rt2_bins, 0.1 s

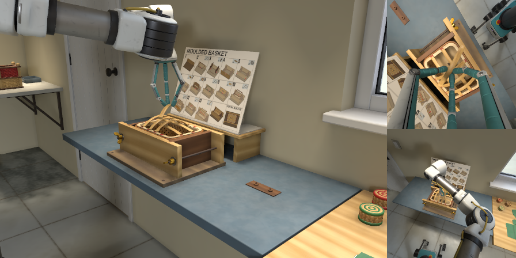R 636 -122 228, 1 -6 -100, -31 95 -7, 11, tips 0 -18 199, 7 5 199, -7 6 199. Base. Camera -170 -980 483, 71 65 -28, 67 -74 0

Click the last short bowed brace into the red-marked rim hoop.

0 133 125 114 128 128 105 255 128 128 128 128 128 128 128 128 128 128 128 128
